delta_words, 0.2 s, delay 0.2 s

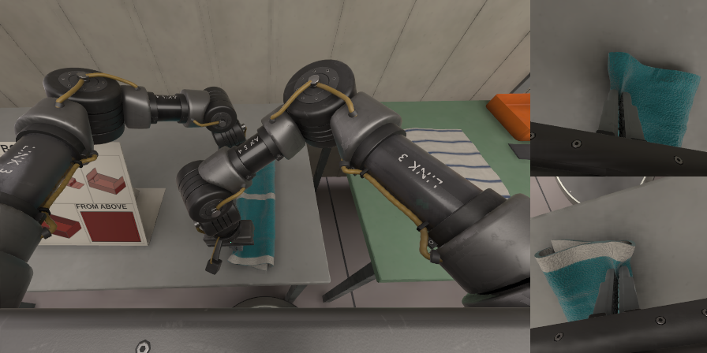R -74 613 198, 9 100 0, -100 9 -1, 4. L -75 612 491, 9 95 31, 100 -10 1, 4. Base. Head 0 55. Camera 1442, 0 82 57, 100 0 0

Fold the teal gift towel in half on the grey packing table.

R left 5 down 5 near 1 tipright 1 close 4 L left 5 down 4 tipaway 0 close 4 B500500500
